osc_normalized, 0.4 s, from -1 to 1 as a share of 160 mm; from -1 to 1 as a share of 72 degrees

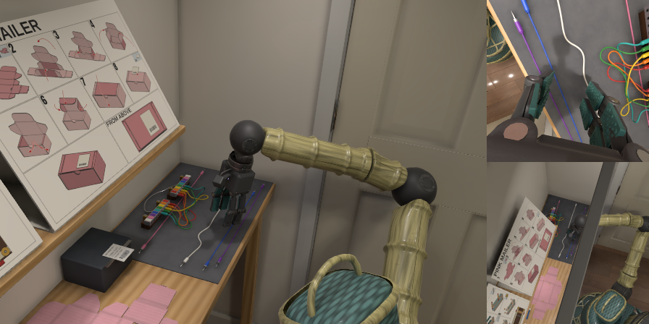R 589 -234 65, 15 12 -98, 97 -19 12, 54. Base. Camera -118 454 763, 60 -64 -48, -70 -71 6

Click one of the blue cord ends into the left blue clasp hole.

[-0.376, 0.208, -0.071, -0.105, -0.239, 0.285, 0.04, 0.000, 0.000, 0.000]
